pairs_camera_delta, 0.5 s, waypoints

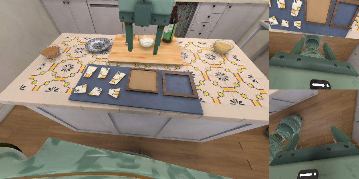R 589 182 142, 0 58 81, 98 15 -11, 110. L 25 -124 300, 0 58 82, 98 18 -13, 65. Base. Head 11 54. Camera 1367, 0 -58 -81

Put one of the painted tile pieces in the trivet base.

R: position x=+0 y=+0 z=+0 rotation rx=+0.0 ry=+0.1 rz=+0.0 | L: position x=-125 y=+60 z=+118 rotation rx=-0.2 ry=+3.7 rz=+5.3 | base forward=+0 left=+0 turn_left=+0.0 | head pan=-0.1 tilt=-0.1
